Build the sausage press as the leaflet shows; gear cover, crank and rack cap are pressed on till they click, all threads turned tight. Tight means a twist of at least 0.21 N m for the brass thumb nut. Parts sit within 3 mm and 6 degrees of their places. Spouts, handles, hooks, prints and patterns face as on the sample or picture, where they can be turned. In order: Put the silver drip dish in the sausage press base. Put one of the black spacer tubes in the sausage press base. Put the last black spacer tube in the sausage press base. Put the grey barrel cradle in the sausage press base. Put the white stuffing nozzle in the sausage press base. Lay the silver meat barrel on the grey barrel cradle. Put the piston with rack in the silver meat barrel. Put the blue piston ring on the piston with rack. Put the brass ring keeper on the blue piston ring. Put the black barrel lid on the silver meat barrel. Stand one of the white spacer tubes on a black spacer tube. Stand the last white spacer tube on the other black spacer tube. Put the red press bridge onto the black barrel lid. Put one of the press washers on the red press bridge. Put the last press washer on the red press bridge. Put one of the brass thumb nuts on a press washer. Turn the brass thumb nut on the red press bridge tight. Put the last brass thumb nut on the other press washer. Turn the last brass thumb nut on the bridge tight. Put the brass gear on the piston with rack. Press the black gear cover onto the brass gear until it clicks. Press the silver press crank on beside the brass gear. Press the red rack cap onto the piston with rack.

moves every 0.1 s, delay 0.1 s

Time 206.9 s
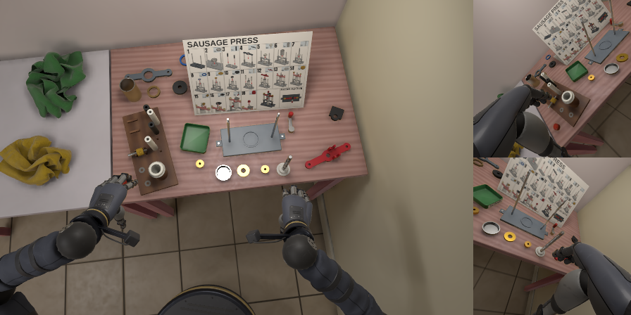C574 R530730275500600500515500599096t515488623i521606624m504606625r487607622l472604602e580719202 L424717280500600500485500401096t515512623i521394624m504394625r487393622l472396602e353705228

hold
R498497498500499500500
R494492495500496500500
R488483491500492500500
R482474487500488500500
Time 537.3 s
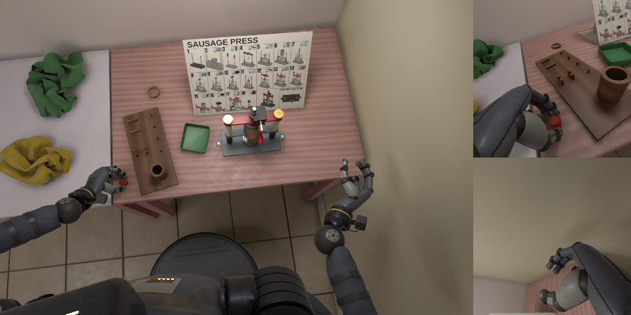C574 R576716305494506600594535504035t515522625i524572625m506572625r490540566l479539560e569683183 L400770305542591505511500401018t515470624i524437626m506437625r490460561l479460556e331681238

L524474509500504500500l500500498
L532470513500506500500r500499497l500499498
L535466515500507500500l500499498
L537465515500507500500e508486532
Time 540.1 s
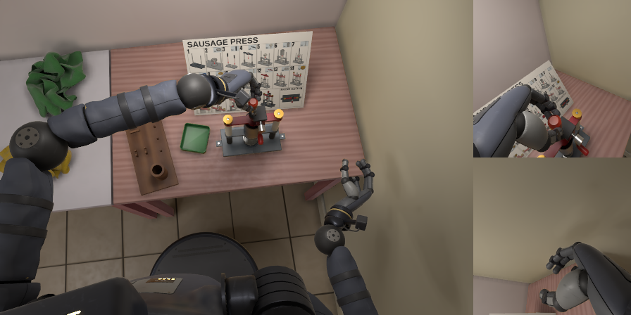C574 R576716305494506600594535504035t515522625i524572625m506572625r490540566l479539560e569683183 L507696343538591483460499408018t514471624i524438625m507437625r490457556l478458551e403647297

hold
L500500500t502487496i498508497m500506498
hold
hold
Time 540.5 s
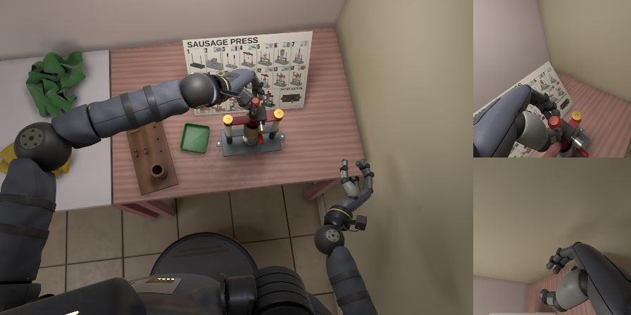C574 R576716305494506600594535504035t515522625i524572625m506572625r490540566l479539560e569683183 L508696343539591483460500408019t515471624i524438625m506437625r490457556l478458551e405648297

hold
L499500500
hold
L499500501
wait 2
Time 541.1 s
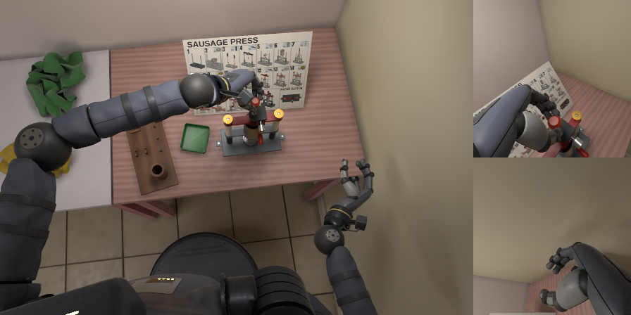C574 R576716305494506600594535504035t515522625i524572625m506572625r490540566l479539560e569683183 L508696343539591483460500408019t515471624i524438625m506437625r490457556l478458551e405648297

hold
L500505499
L499510499501500501500e500511499
L499514500e500517498
L499515500e500516498
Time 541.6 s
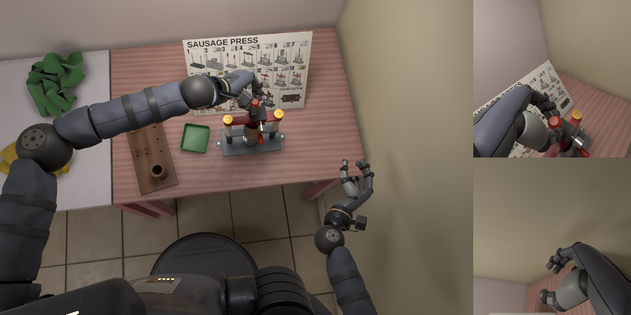C574 R576716305494506600594535504035t515522625i524572625m506572625r490540566l479539560e569683183 L508698343538591484460500408019t515471624i524438625m506437625r490457556l478458551e405650297

L500512500
L500508500
L500506500
L500505499
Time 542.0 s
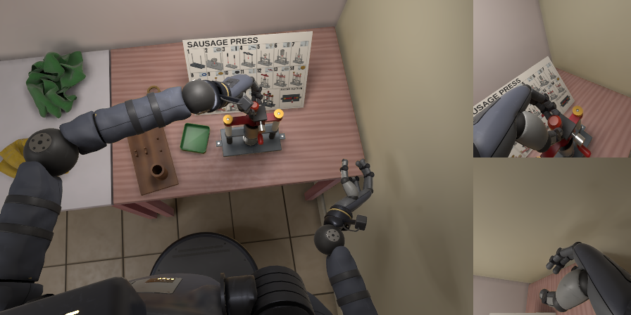C574 R576716305494506600594535504035t515522625i524572625m506572625r490540566l479539560e569683183 L508704343538591484460500408019t515471624i524438625m506437625r490457556l478458551e406655296

hold
L499501500
hold
hold
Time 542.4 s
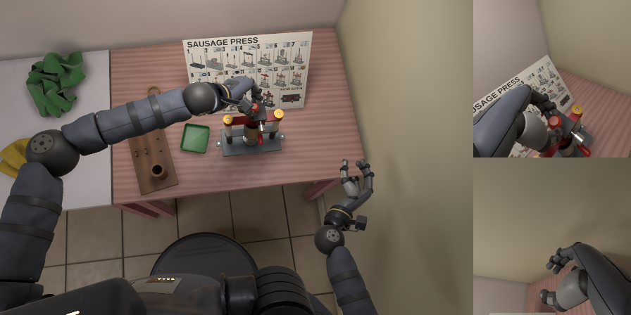C574 R576716305494506600594535504035t515522625i524572625m506572625r490540566l479539560e569683183 L508705343538591484460500408019t515471624i524438625m506437625r490457556l478458551e405655296

L500502500t501483495i499509497m500506497
L500505500t502476492i498513496m500510496
L500507500t502475491
L499508500t502474491i498514495m499511495
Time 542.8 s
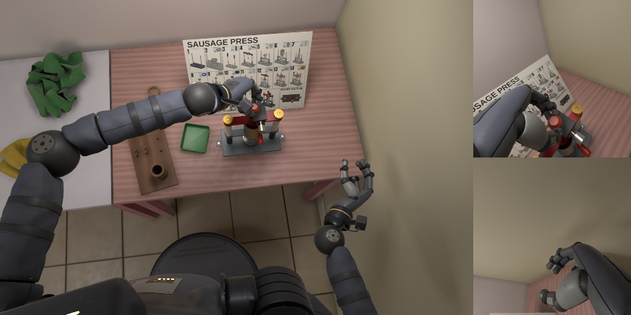C574 R576716305494506600594535504035t515522625i524572625m506572625r490540566l479539560e569683183 L508706343538591484460500408018t515471624i524438625m506437624r490457556l478458551e406656296

L499511500500500501500t503471489i497516494m499513495
L499514501t503468487i497518493m499514494
L499517501t503465484i496519492m499516493
L499518501t504465484i497518493
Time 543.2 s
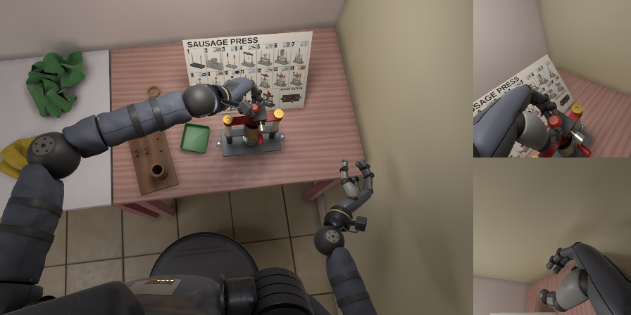C574 R576716304494506600594535504035t515522625i524572625m506572625r490540566l479539560e569683183 L508707343538591484460501408016t516469624i524439625m506438624r490457556l478458551e406658296

hold
L496505502t502468485i497518493m500511495
R498499501 L496501502t501474488i498510496m500514494
hold
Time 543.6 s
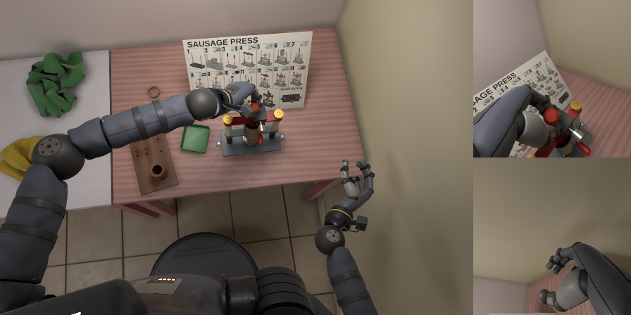C574 R576716305494506600594535504035t515522625i524572625m506572625r490540566l479539560e569683183 L508711343538591484460501408002t518461621i523447623m505442623r490457556l478458551e406659295

L497501503t500480491i498508497m500511495
L497497503t500493497i499503499m501504498
L497493502t500501500i500499500m500499500
L497493502t500502500i500498500m500498500
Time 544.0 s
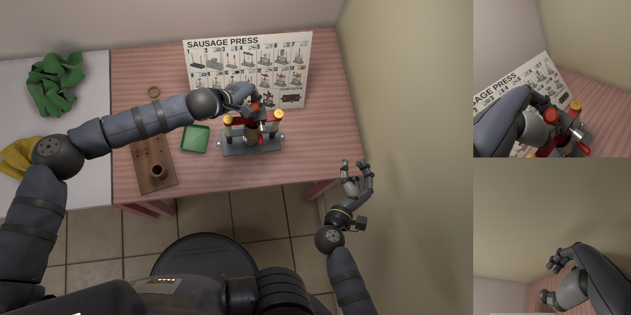C574 R576716305494506600594535504035t515522625i524572625m506572625r490540566l479539560e569683183 L508711343537591484460500408003t518462622i524446623m505442623r490457556l478458551e406659295

Lt500502500i500498500m500496500
Lt500503499i500497499m500495500
R500500499 Lt498513501i501486501m500488501r500502503l501501503
Lt497517502i501482501m501490502l500501503
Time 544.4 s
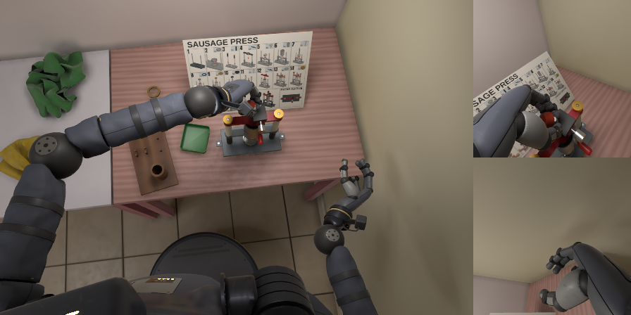C574 R575716305494506600594535504035t515522625i524572625m506572625r490540566l479539560e569683183 L508709343537591484460500408011t518466622i524442624m505438623r490457556l478458551e406658296

Lt498512502i499486502m501492502r500502507l501502506
Lt499505501i499495501r500500504l500501503
Lm501498500r500500503
Lr500500502l500500502
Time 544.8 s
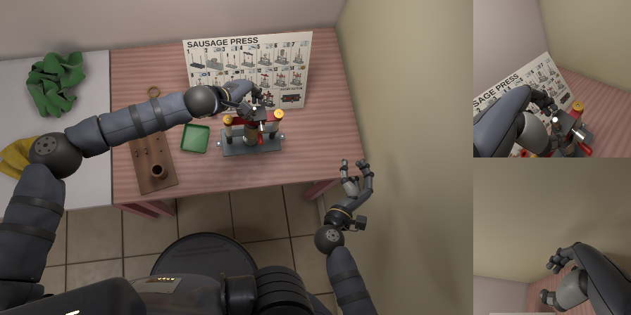C574 R576716305494506600594535504035t515522625i524572625m506572625r490540566l479539560e569683183 L508709343537591484460500408039t515480624i524425625m506427625r490459562l478461556e406658296

Ll500500503
Lr500500502l501500502
Lr500500502l501500502
hold
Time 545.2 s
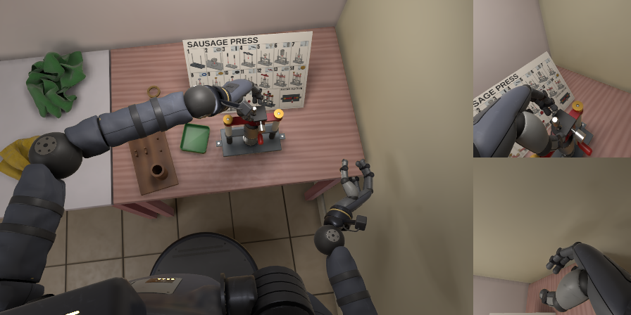C574 R576716305494506600594535504035t515522625i524572625m506572625r490540566l479539560e569683183 L508709343537591484460500408039t515480624i524426626m506426625r490459564l478461558e406658296

hold
Lr500501501
hold
hold
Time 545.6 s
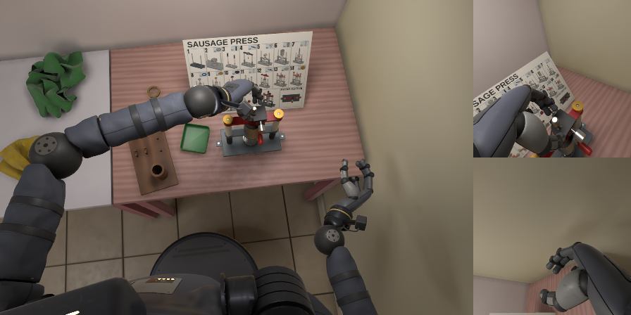C574 R576716305494506600594535504035t515522625i524572625m506572625r490540566l479539560e569683183 L508709343537591484460500408039t515480624i524426626m507426625r490460566l479461559e406658296

L494497503t500503500i500497500m500497500
L487494505
L477497509500497502500e483493501
L469504511500495504500e481493501
